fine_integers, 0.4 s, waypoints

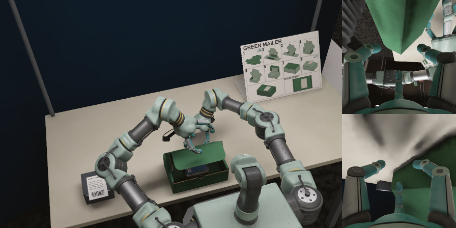R 606 -23 56, -21 51 -83, -98 -8 20, 68, tips 0 -42 147, 36 21 146, -36 21 146. L 459 -15 249, -5 -57 -82, 86 40 -32, 88, tips 0 52 147, 45 -26 146, -45 -26 146. Base. Camera -507 337 1409, 69 -17 -70, -28 -96 -4
60624,-2306,5586,-20061,19674,7784,6842,0,-4230,14698,3639,2124,14613,-3634,2145,14634,45870,-1499,24856,13905,23985,-7884,8813,0,5212,14678,4496,-2604,14649,-4505,-2620,14646,0,0,0

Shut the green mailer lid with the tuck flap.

59406,-1568,5014,-20011,19685,7754,6871,0,-4237,14696,3583,2060,14618,-3598,2167,14638,45141,-1773,21171,13841,23615,-7440,8836,0,5236,14678,4529,-2584,14643,-4541,-2631,14647,0,-8,-2
